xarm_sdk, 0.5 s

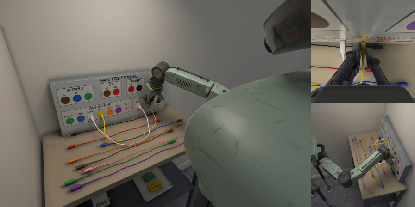R 836 -151 97, 41 1 -91, 3 -100 0, 12. Base. Camera 122 272 529, 74 -49 -46, -52 -85 7
arm.set_servo_cartesian([836.1, -150.8, 96.8, 179.7, -24.0, 2.0])
arm.set_gripper_position(86)
base.move(0.0, 0.0, 0.0)

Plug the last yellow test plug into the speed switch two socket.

arm.set_servo_cartesian([844.8, -151.0, 94.9, 179.6, -25.3, 2.0])
arm.set_gripper_position(2)
base.move(-0.1, 0.0, 0.0)
